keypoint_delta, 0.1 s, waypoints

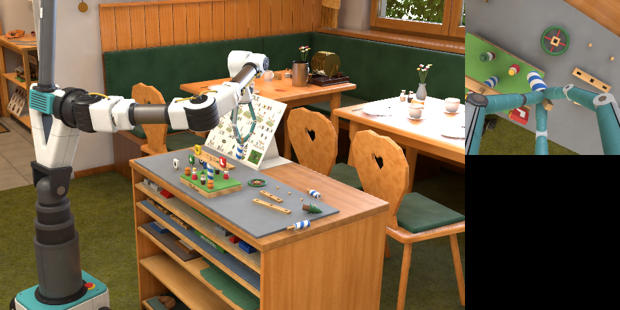R 30 662 2114, 1 100 1, 56 0 -83, 2, tips 0 -4 197, 8 3 199, -8 3 199. Base. Camera 1628, 0 32 95, 100 0 0

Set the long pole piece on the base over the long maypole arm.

R432480521492500504500500492t500509497i479493491m521492491 B500500500
